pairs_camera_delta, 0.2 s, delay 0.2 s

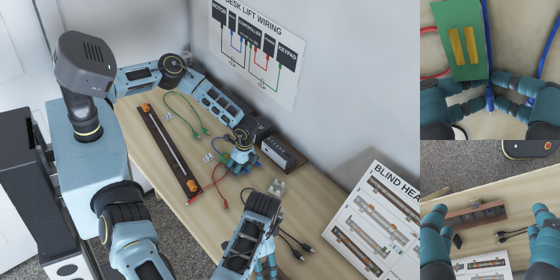R 112 300 1027, 0 69 72, -37 -67 64, 112, tips 19 -66 131, 19 66 131, -19 66 131, -19 -66 131. L 114 109 1490, -1 68 74, 73 -50 47, 1, tips 19 9 108, 19 -9 108, -19 -12 107, -19 13 107. Base. Camera 1142, 0 -69 -72

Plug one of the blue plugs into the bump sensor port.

R: position x=+1 y=+0 z=+0 index index_x=+0 index_y=+0 index_z=+0 middle middle_x=+0 middle_y=+0 middle_z=+0 ring ring_x=+0 ring_y=+0 ring_z=+0 | L: position x=-1 y=+4 z=+5 rotation rx=+0.2 ry=-0.4 rz=+0.3 grip=-1 thumb thumb_x=+0 thumb_y=-1 thumb_z=+1 index index_x=+0 index_y=+3 index_z=+1 middle middle_x=+0 middle_y=-2 middle_z=+2 ring ring_x=+0 ring_y=+2 ring_z=+2 | base forward=+0 left=+0 turn_left=+0.0
